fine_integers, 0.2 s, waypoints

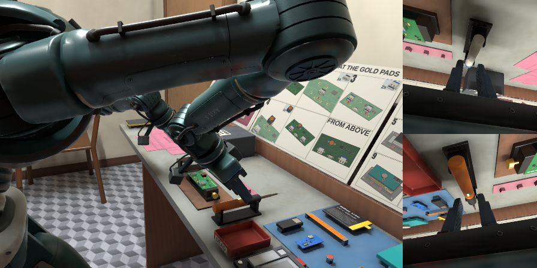R 427 -122 59, 60 0 -80, 0 100 -1, 27. L 423 145 61, 62 0 -78, 0 100 0, 23. Base. Camera 94 -622 388, 40 86 -32, 91 -42 2
42710,-12249,5908,-66,24950,-48,2731,42317,14537,6079,34,24729,-40,2344,0,0,0

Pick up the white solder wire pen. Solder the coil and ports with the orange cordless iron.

42710,-12249,3508,-42,24975,-15,2731,42317,14537,3479,64,24713,-84,2344,48,65,-1
